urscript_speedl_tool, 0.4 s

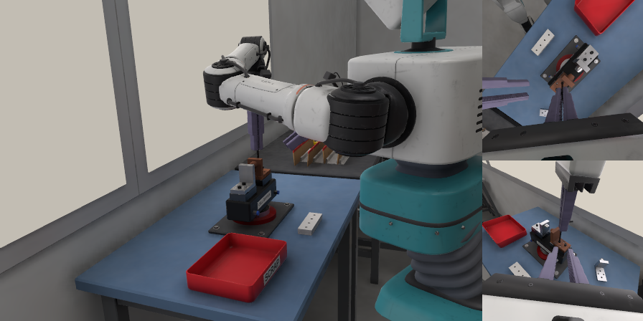R 121 306 1219, -80 57 -16, -19 0 98, 24. L 26 298 1193, -1 100 -1, -89 -1 -46, 4. Base. Camera 1355, -2 27 96, 100 6 0

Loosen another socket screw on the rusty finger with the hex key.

speedl(in_tool([0.000, 0.000, 0.000, 0.00, 0.00, 0.00]), a=5) # right
rq_move(206) # right
speedl(in_tool([0.006, 0.009, 0.000, 0.02, 0.00, -2.18]), a=5) # left
rq_move(254) # left
set_base([0.000, 0.000, 0.000])
